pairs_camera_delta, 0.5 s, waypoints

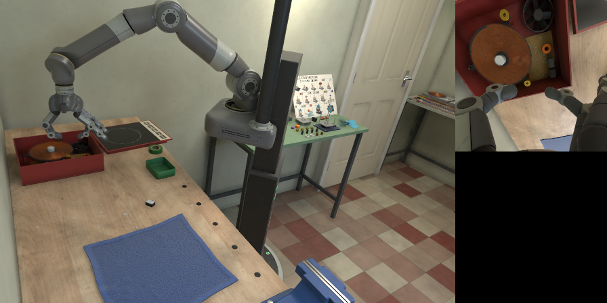R -588 -52 1259, -10 90 43, 96 -2 28, 50, tips 0 -38 160, 30 125 157, 0 35 161, -30 124 157. Base. Camera 1615, 12 -88 -46

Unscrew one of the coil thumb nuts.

position x=-8 y=+37 z=-7 rotation rx=+0.8 ry=+0.1 rz=+2.2 grip=+1 index index_x=+0 index_y=+1 index_z=+0 middle middle_x=+0 middle_y=+0 middle_z=+0 ring ring_x=+0 ring_y=+0 ring_z=+0 | base forward=+0 left=+0 turn_left=+0.0
